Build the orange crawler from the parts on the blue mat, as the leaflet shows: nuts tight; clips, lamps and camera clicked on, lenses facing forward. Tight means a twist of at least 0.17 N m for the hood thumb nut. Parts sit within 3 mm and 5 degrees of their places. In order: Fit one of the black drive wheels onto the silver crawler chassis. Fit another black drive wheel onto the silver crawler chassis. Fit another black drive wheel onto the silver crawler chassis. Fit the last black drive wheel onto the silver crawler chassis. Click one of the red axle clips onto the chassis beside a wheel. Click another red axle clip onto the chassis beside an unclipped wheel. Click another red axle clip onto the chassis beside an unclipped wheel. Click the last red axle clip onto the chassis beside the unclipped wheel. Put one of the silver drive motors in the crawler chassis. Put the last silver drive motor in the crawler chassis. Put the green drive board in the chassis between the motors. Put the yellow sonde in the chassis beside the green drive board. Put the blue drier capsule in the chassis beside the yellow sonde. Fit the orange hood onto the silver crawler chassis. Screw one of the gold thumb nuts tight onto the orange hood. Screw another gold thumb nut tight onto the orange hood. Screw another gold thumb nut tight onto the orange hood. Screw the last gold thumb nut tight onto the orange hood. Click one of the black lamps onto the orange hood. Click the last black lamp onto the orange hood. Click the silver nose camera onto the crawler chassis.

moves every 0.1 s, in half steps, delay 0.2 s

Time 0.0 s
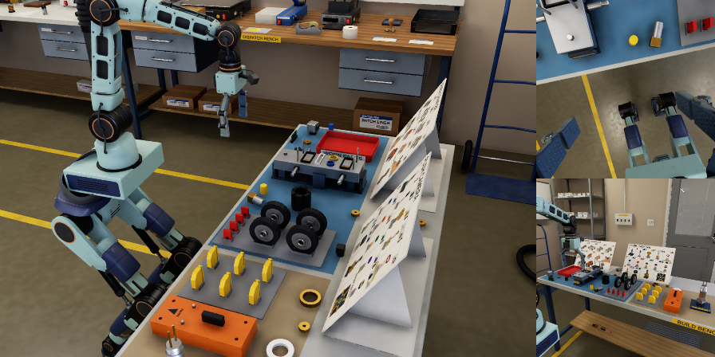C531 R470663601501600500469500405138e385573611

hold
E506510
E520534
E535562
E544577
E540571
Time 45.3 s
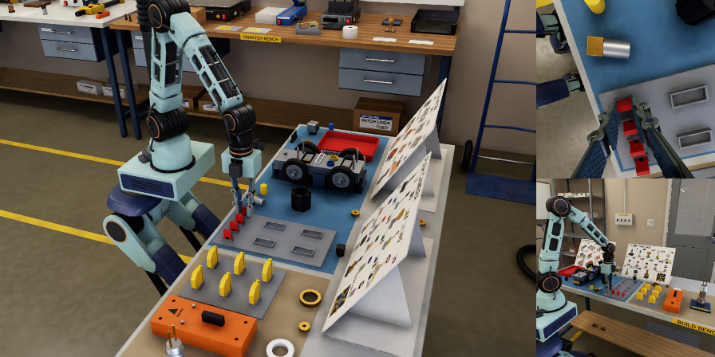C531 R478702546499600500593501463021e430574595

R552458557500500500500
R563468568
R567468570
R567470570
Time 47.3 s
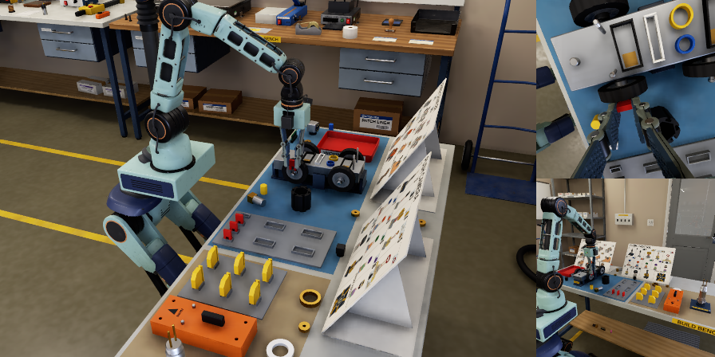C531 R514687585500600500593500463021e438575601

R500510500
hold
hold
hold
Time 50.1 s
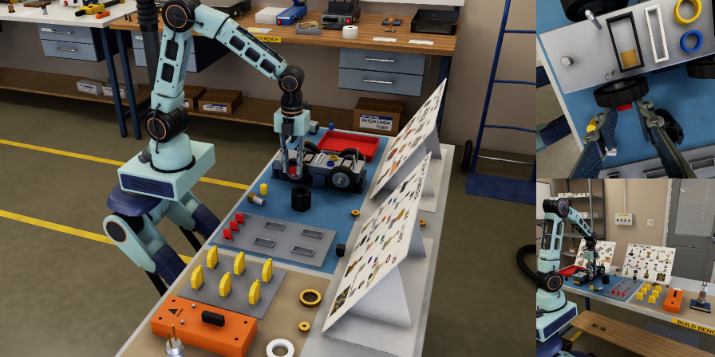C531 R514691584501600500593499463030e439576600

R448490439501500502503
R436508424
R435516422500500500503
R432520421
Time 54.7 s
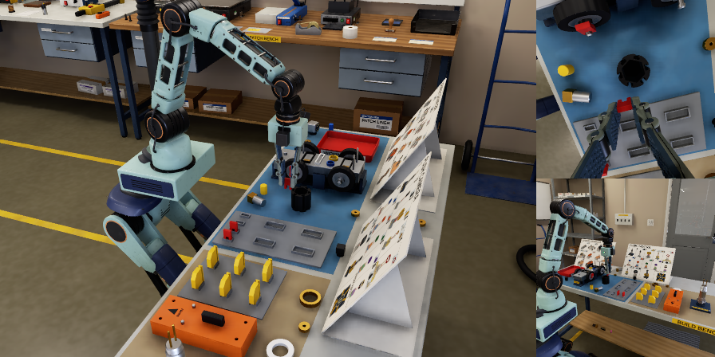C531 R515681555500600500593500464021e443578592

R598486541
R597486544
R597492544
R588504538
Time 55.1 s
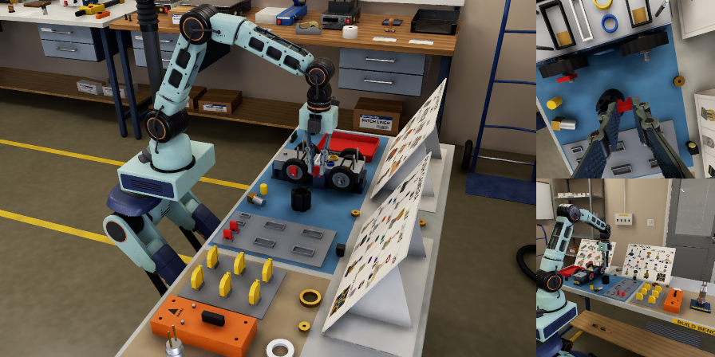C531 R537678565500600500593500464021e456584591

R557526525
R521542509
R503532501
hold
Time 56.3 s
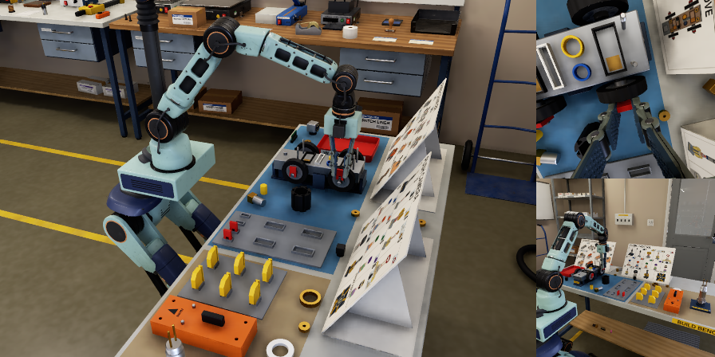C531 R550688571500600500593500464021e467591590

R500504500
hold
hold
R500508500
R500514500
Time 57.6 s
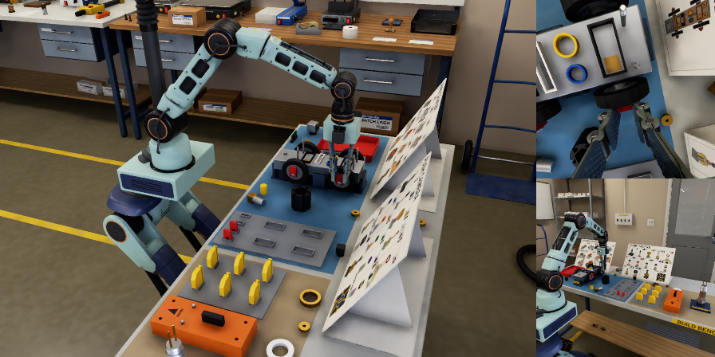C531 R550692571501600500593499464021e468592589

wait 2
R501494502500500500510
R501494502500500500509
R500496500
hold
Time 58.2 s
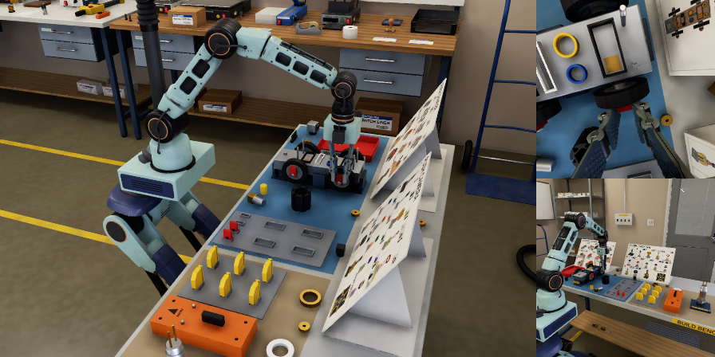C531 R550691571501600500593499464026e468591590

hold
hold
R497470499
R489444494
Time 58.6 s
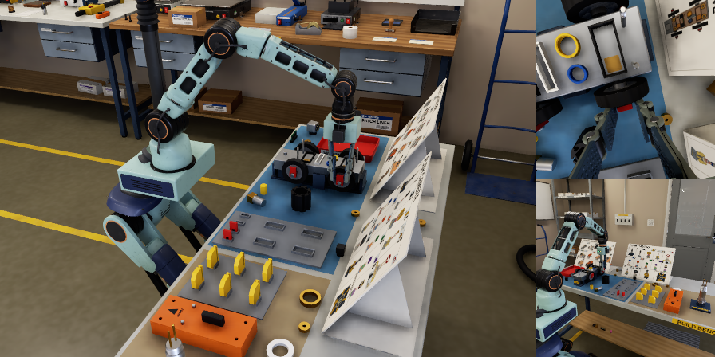C531 R550691571501600500593499464030e468591590

R457454478
R427486462501500502503
R410504452
R406510451
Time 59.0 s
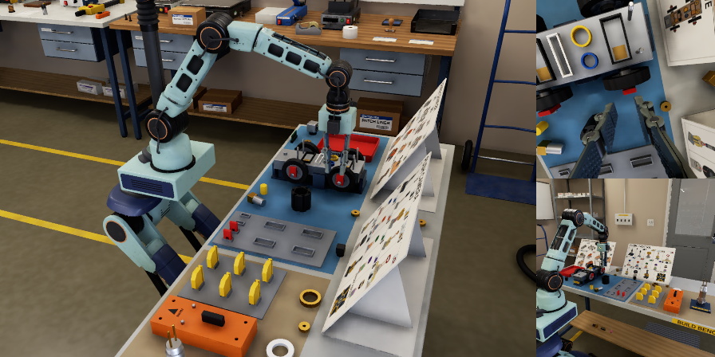C531 R541683567501600500593499464030e460586590

R403514450
R406514451
R406514451
R406514451
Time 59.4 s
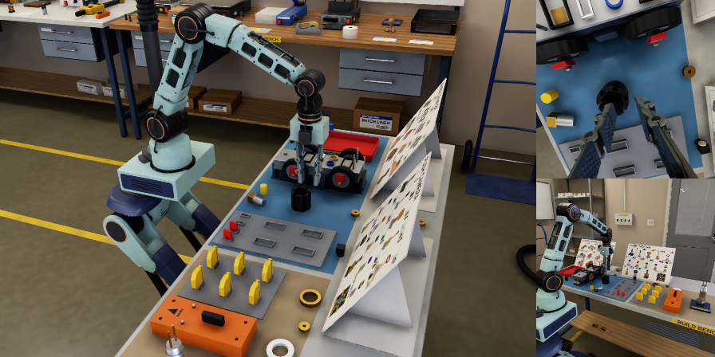C531 R523685557501600500593499464033e450581590

R406514451501500502503
R406514451
R406514451
R405514449
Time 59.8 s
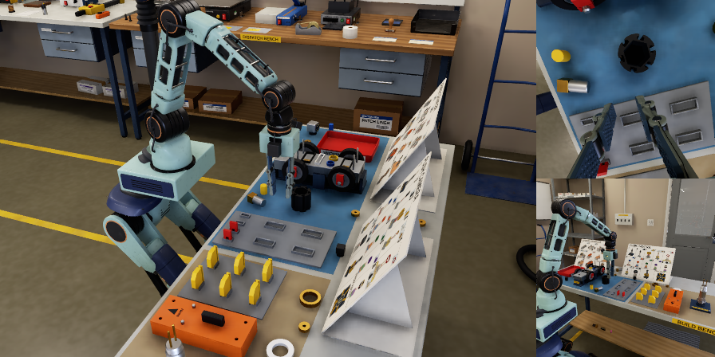C531 R500689545501600501593500463036e437577591

R405512449
R411512454
R427510462
R446508472
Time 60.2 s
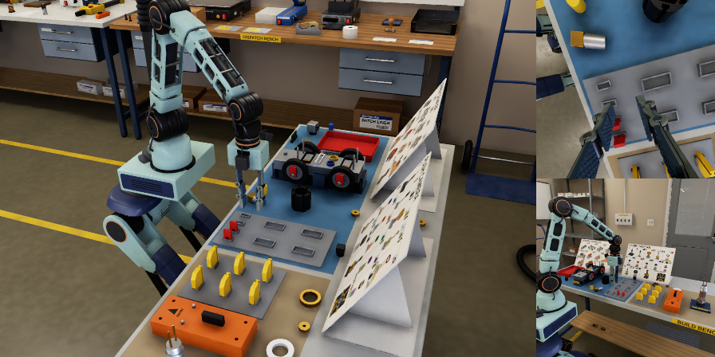C531 R480691534501600500593500464036e431575591

R473504485
R490502495
hold
hold
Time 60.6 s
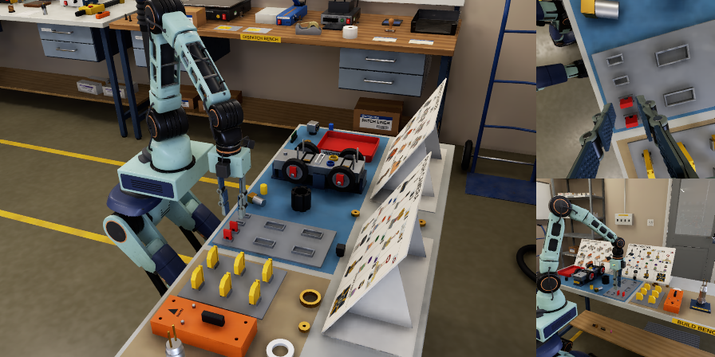C531 R472693530500600500593500464036e429575591

R501522497
R500542496
R500546496
R499536498
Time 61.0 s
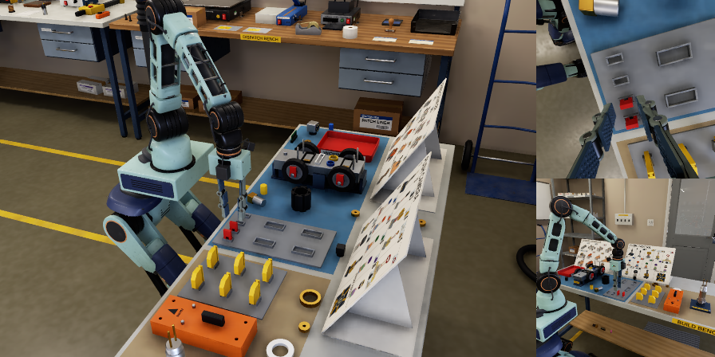C531 R472697530500600500593500464036e431576588

R500522500
hold
hold
R500500500499500498464
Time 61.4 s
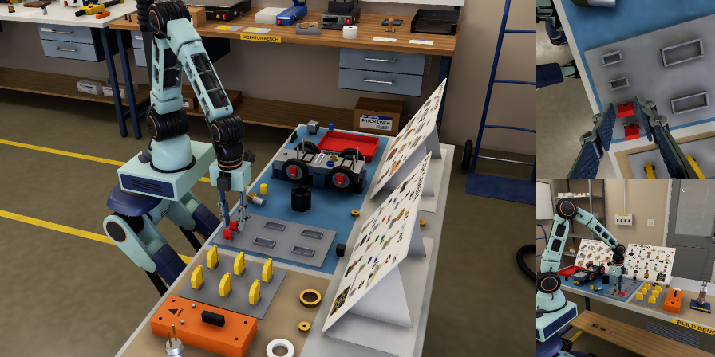C531 R472702529500600500593500463036e433577586

hold
hold
hold
hold
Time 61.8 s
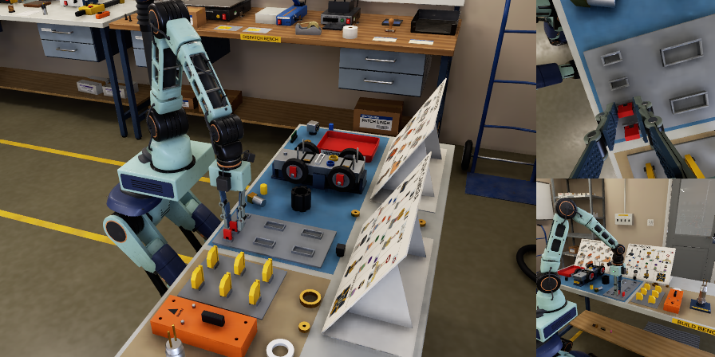C531 R472702529500600500593500463021e432577586

hold
hold
hold
R501470504
R508442514
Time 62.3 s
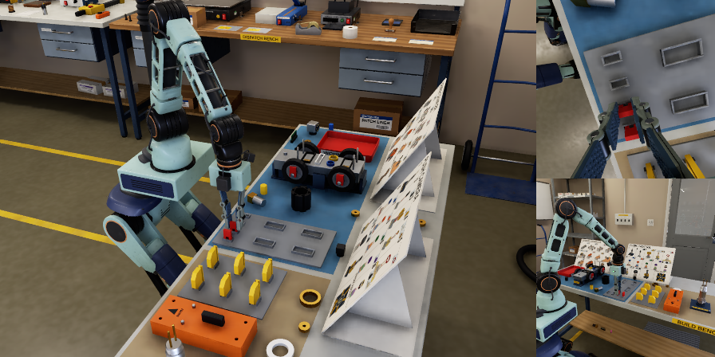C531 R472702529500600500593500463021e432577586

R526446544
R545466570501500502500
R552474583
R553470586
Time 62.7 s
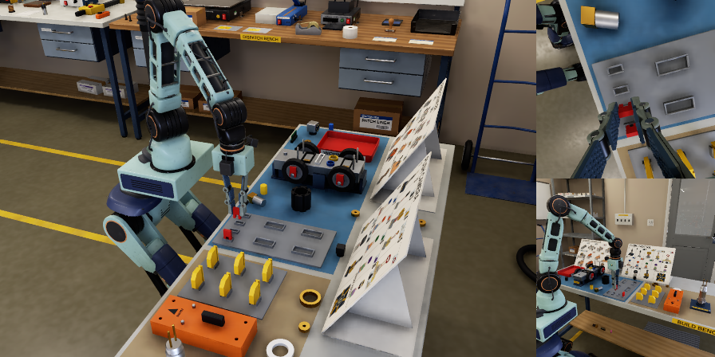C531 R477692538500600499593499463021e429574595

R553468585
R553468586
R553466585500500500500
R553464585
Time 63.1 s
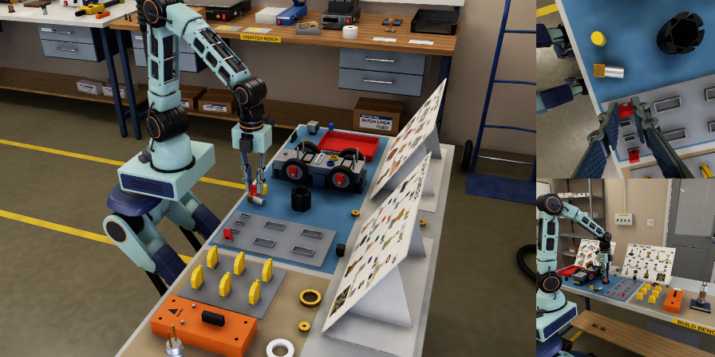C531 R489685557500600500593500463021e426573602

R553464585
R555464584
R552464583
R553464585
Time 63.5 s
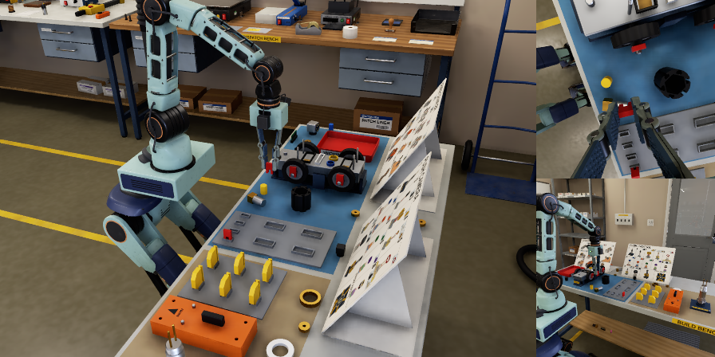C531 R500677575500600499593500463021e425572606

R553466585
R555468586
R555474584
R555484586
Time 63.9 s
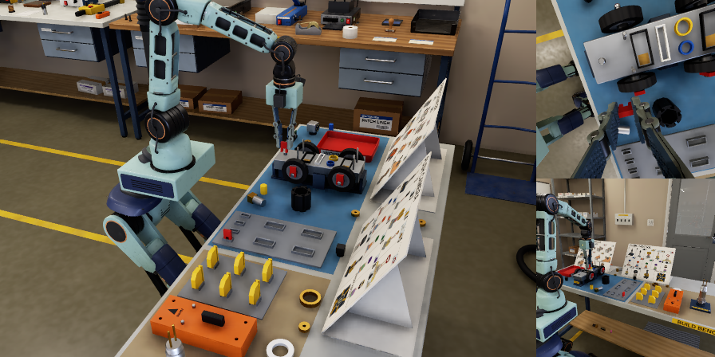C531 R512670594500600499593500463021e429573607

R556500588
R555514586
R555518584
R549520575
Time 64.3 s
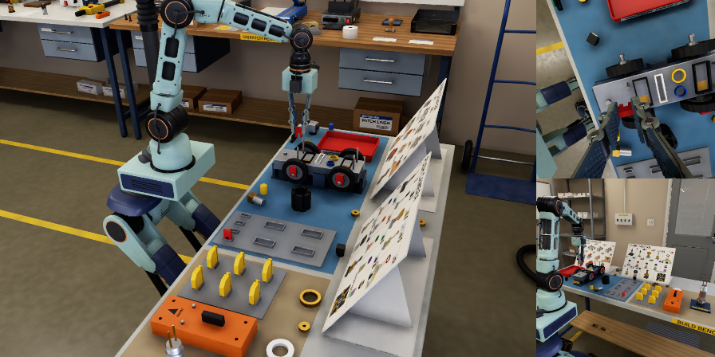C531 R522668611499600499593500463021e436574606

R529540547
R513562521501500497500
R503564503
R500552500
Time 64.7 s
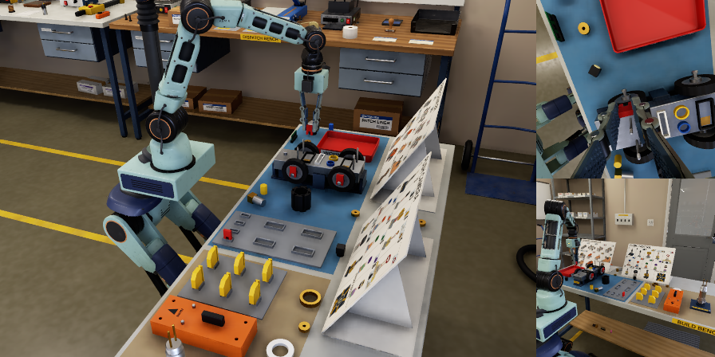C531 R531678625500600500593500463021e450579606

R500530500
R499512498
R499502498
hold
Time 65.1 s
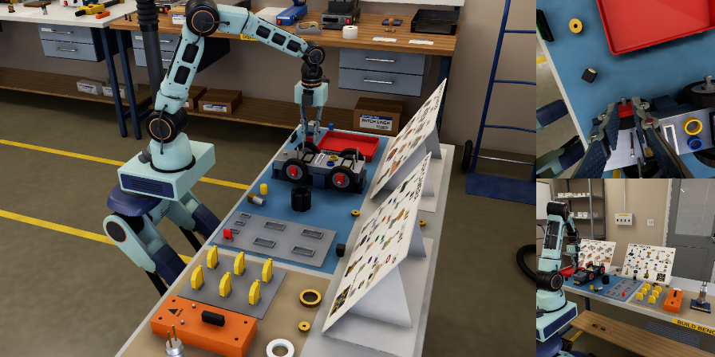C531 R531685625500600500593500463021e452580605

hold
R496510500
R493520498
R494522500
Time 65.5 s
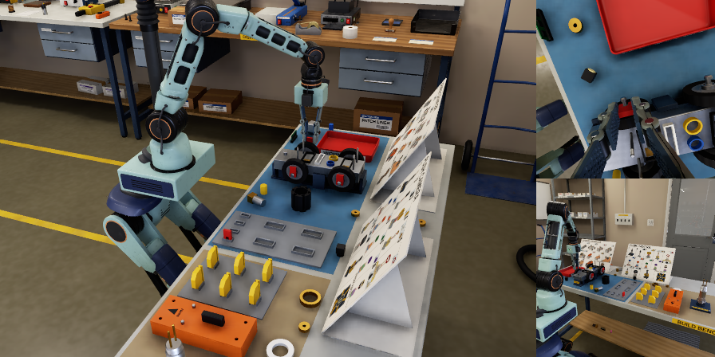C531 R530686624500600500593500463021e452580605

R498518501
hold
hold
hold
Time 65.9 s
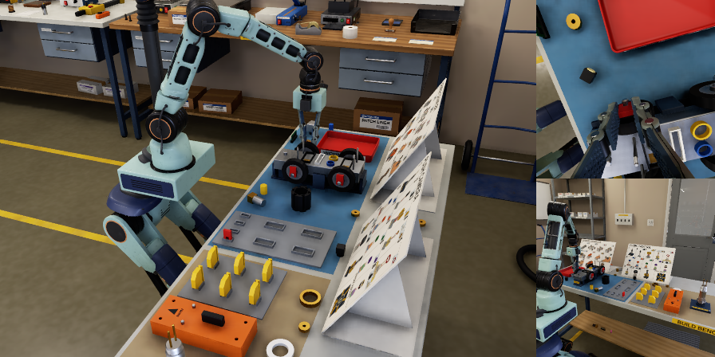C531 R529690624500600500593500463021e453580605

R500508500
R500516500
R500518500
R500516500
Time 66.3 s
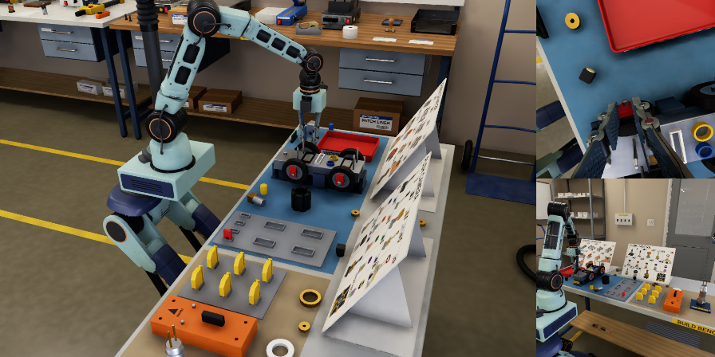C531 R529691624500600500593500463021e453580605

R500514500
hold
hold
R500504500
R500496500
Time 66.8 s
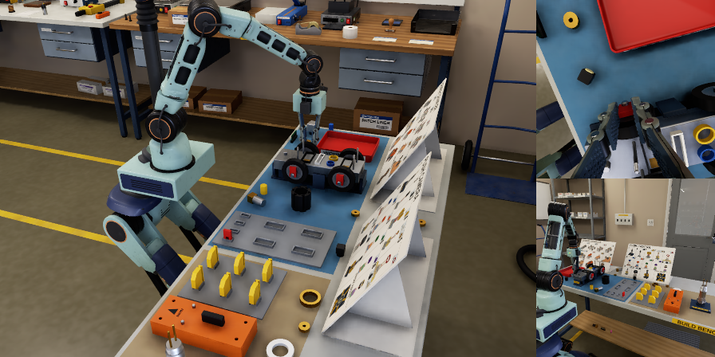C531 R530692624501600500593499463021e454581605

R500494500
hold
hold
R500494500500500500510
R500494500500500500509
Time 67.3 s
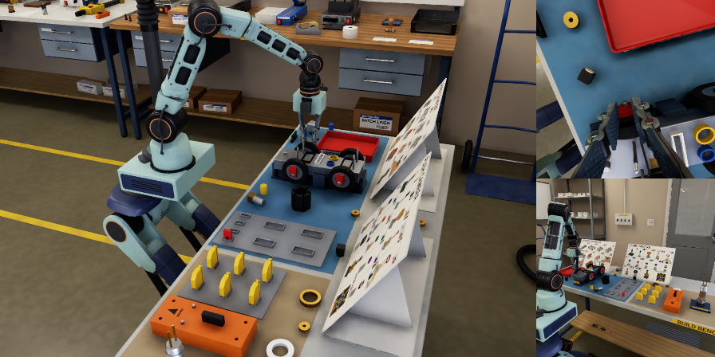C531 R530692624501600500593499464021e453580605

R500494500
hold
hold
hold
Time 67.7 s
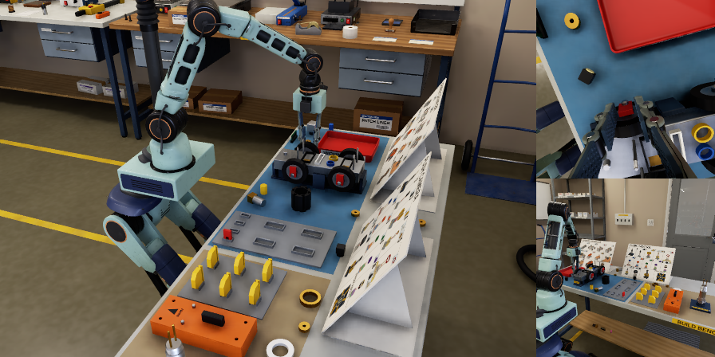C531 R530691624501600500593499464030e453580605

hold
hold
R500502500
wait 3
R500470500
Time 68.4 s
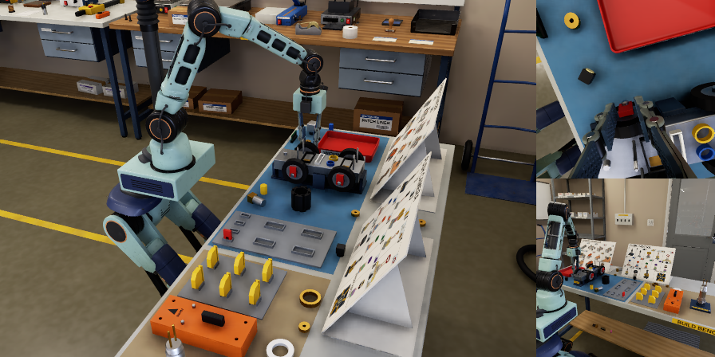C531 R530691624501600500593499464030e453580605

R500440500
R496422495
R490424485
R472448455
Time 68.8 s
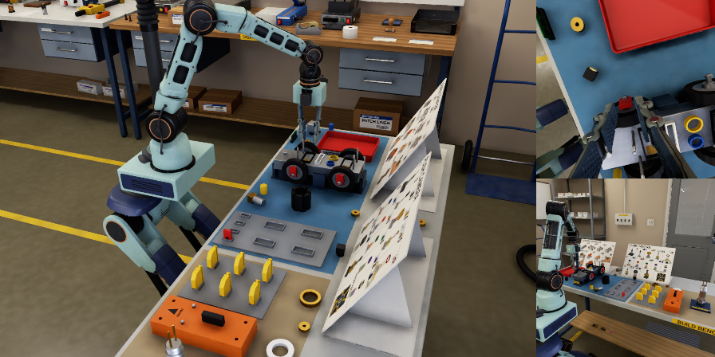C531 R529683624501600500593499464030e450579605

R454476426501500502503
R446488412501500502503
R446488412
R445496410
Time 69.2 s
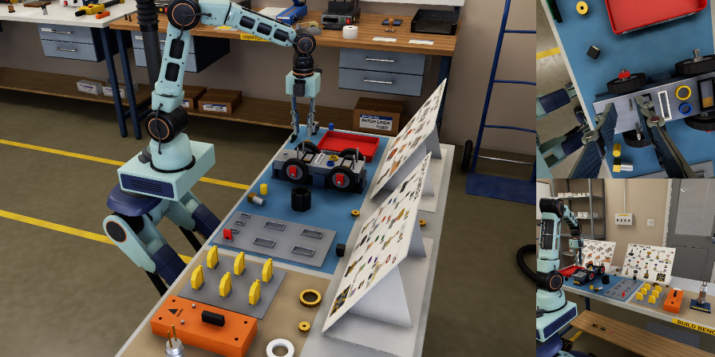C531 R521672610501600500593499464033e437575606

R445506410
R445514410
R448520411
R448524413
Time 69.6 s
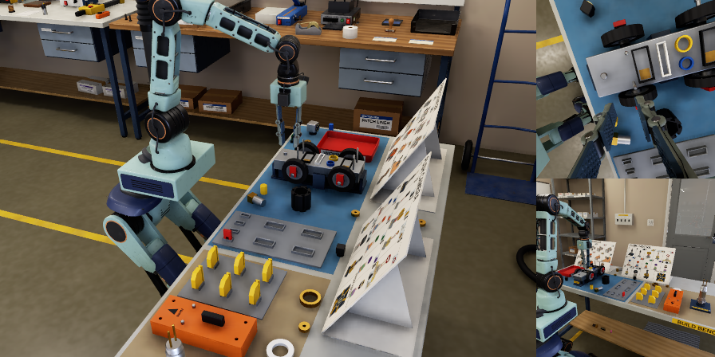C531 R511673593501600501593499464033e429573606

R448524413499500503503
R447524414498500501503
R448526411
R446524412
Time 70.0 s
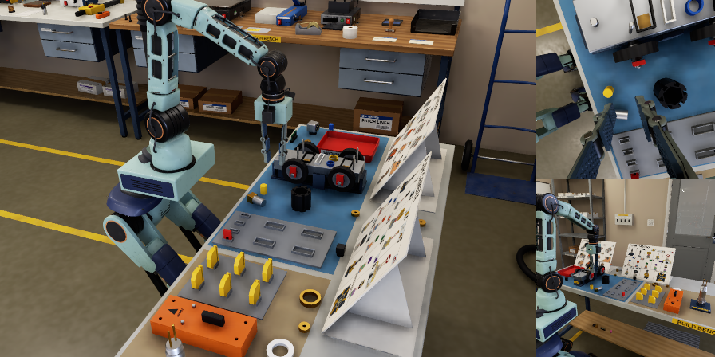C531 R498678571501600500593500464036e425572605

R448524411
R447524414
R448524413
R448524411
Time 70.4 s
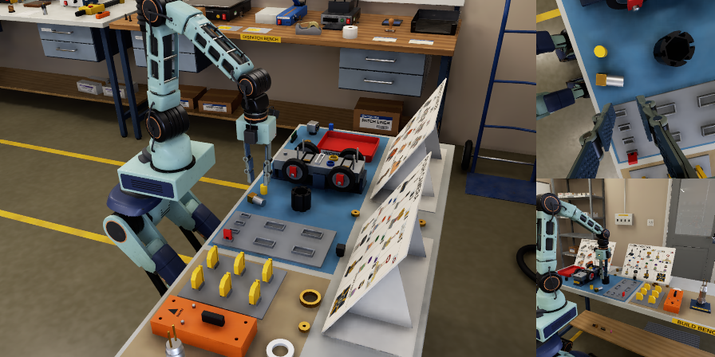C531 R487684551501600500593499464036e426573601

R448524411
R447524414
R449524415
R459520430
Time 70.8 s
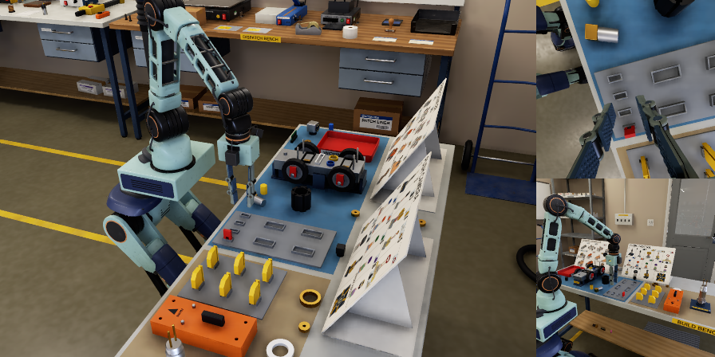C531 R475689532500600500593500464036e429575593

R469514450
R483506474
hold
R501500502500502500500
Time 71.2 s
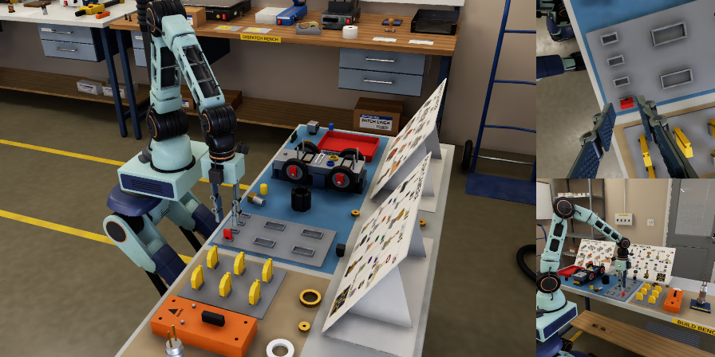C531 R468692521500600500593500464036e431576586

R501500502
hold
R500502500
R502522499
R502542499
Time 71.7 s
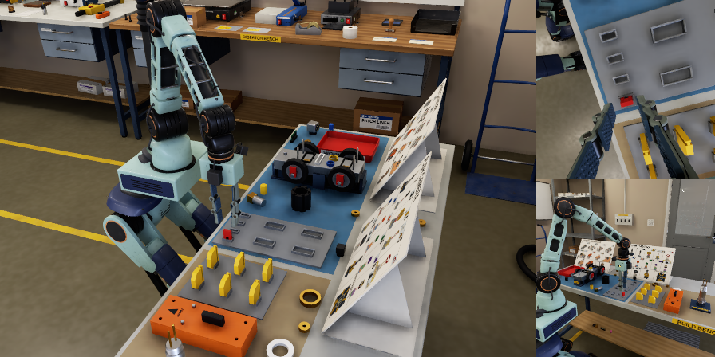C531 R468692521500600500593500463036e431577586

R502546499
R502536499
R501522502
R500508500
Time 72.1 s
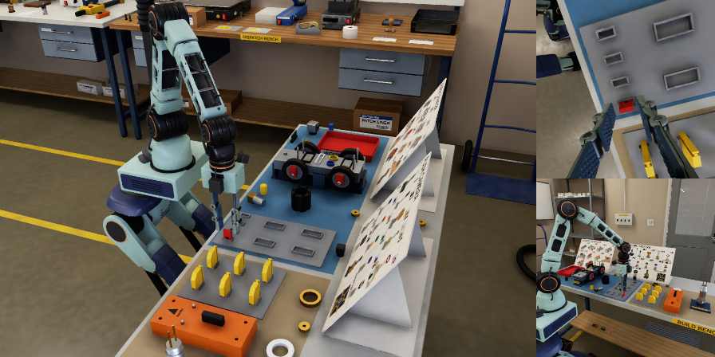C531 R468700521500600500593500463036e434578582

hold
R500500500500500500464
hold
hold
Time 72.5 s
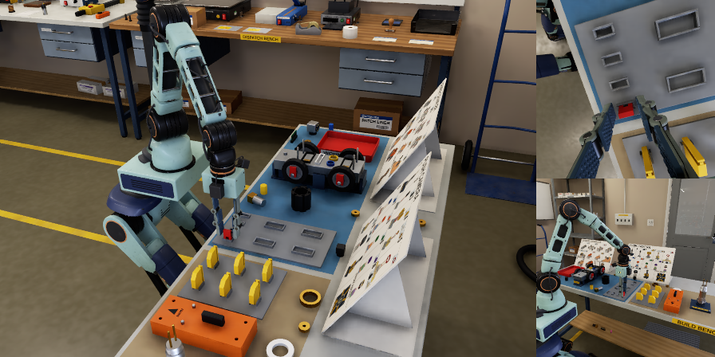C531 R468702521500600500593500463036e434579582

hold
hold
hold
hold
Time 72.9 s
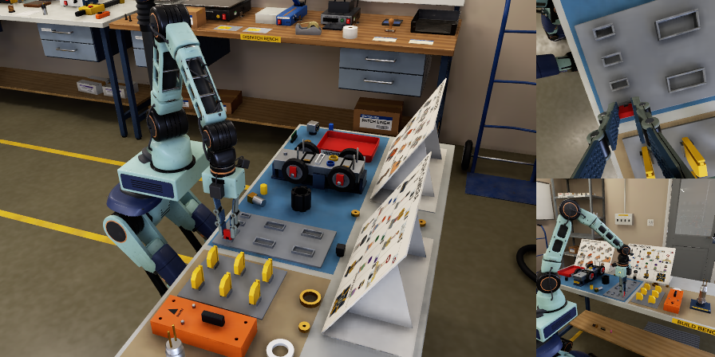C531 R468702521500600500593500463021e434579582

hold
R503470503
R513442512
R541444538
R567468560501498502500
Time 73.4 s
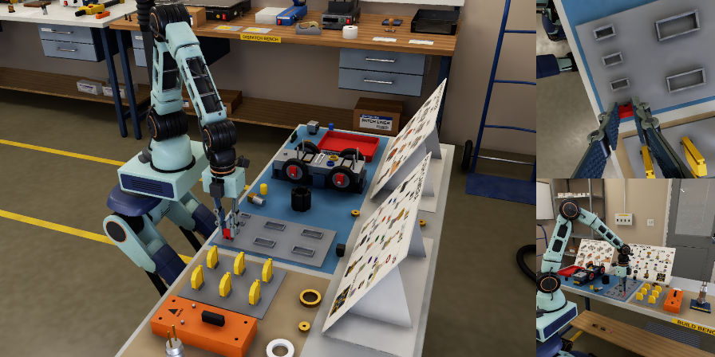C531 R469698521501600500593499463021e432577585

R578480572
R579478574
R579478574
R580478572
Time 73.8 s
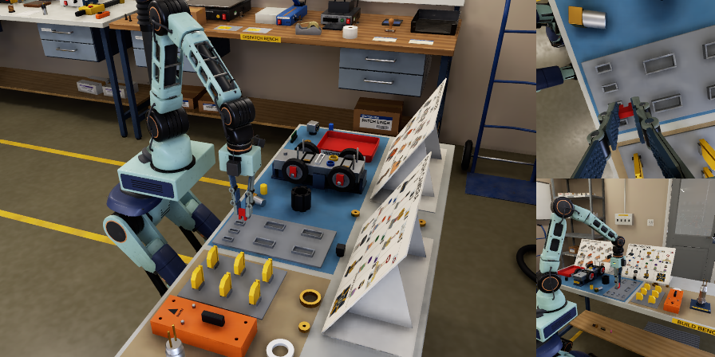C531 R481691532500600500593500464021e432576590

R581478574
R579476574
R579478574500500500500
R581480574
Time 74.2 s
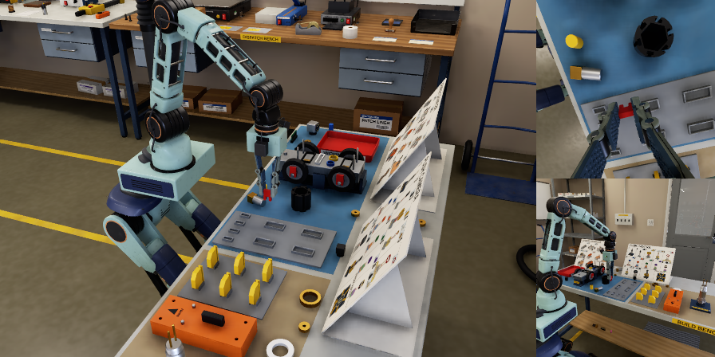C531 R500685550500600500593500464021e436576595

R580482572
R578482572
R581480574
R581480574
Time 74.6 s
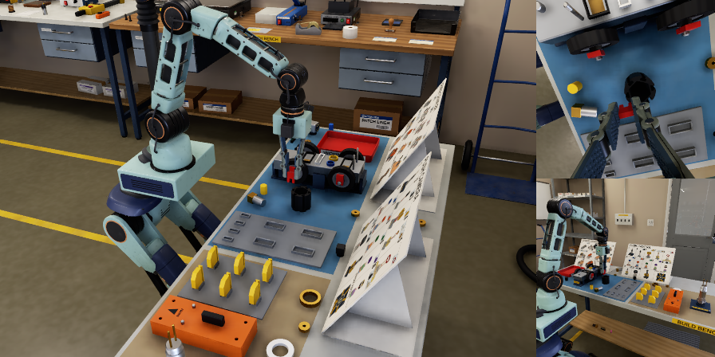C531 R517681567499600499593500464021e443577596

R581480574
R581480574
R581478574
R579478574
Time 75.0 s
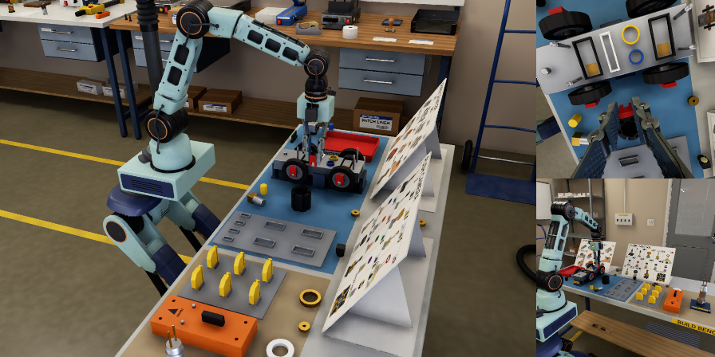C531 R535677583499600500593501464021e454581597

R578478572
R581480574
R577486571
R571496565
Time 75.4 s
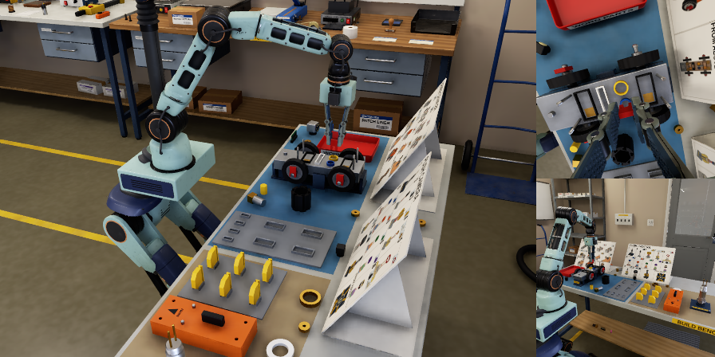C531 R552672599499600500593501464021e467589601

R547528542
R519562516
R504568500
R499556498
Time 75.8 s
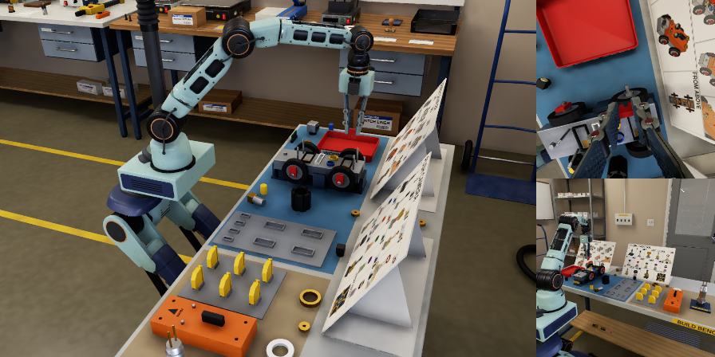C531 R564675611499600499593501464021e478597604

R499534498
R500512500
hold
hold
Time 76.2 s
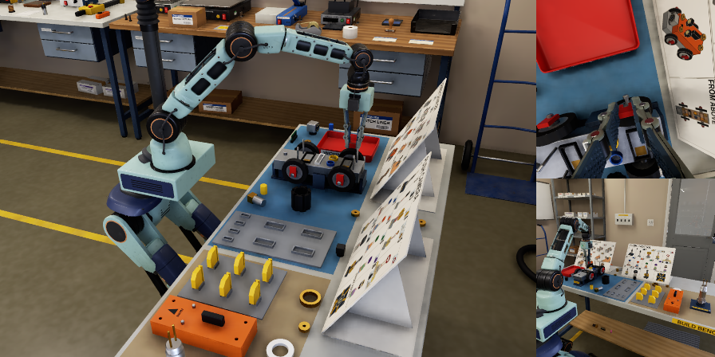C531 R564685611500600500593500464021e478598603

hold
R500510500
R503522501501500497500
R503526501
R500518500
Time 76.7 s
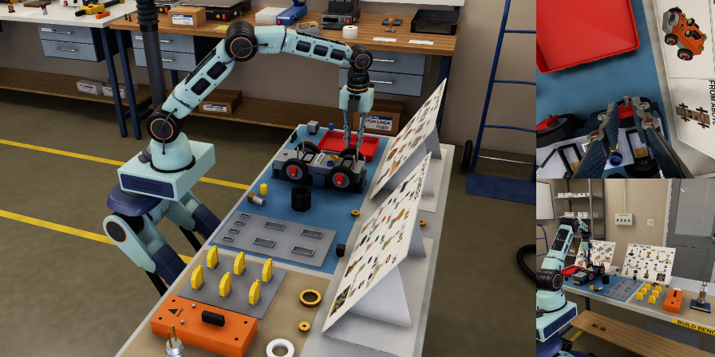C531 R565686611500600500593500464021e479598603

R500508500
R500504500
hold
hold
